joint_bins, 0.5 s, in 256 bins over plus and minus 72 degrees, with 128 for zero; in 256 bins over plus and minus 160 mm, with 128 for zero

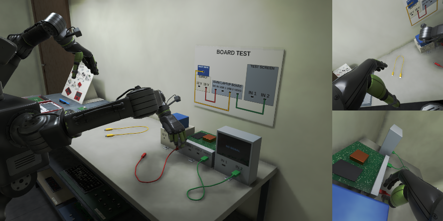R joints 114 48 -124 84 -101 103 -37, 508 -440 60, 11 -7 -99, -37 -93 2, 20, tips 15 29 125, 24 64 126, 6 64 125, -10 40 65, -21 39 59. L joints 137 6 -77 88 99 -104 85, 355 -68 358, 0 0 -100, -100 0 0, 96, tips 15 12 123, 21 -106 124, 4 -106 125, -13 -107 122, -28 -104 102. Torso joints 327. Base. Camera -315 -890 521, 81 50 -31, 53 -85 0

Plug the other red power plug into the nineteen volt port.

139 135 130 144 131 140 132 54 128 128 128 128 128 128 128 128 128 128 128 128 128 128 129 128 128 128 128 128 128 128 255 128 128 128 128 128 128 128 128 128 128 128 128 128 128 128 128 128 128 128
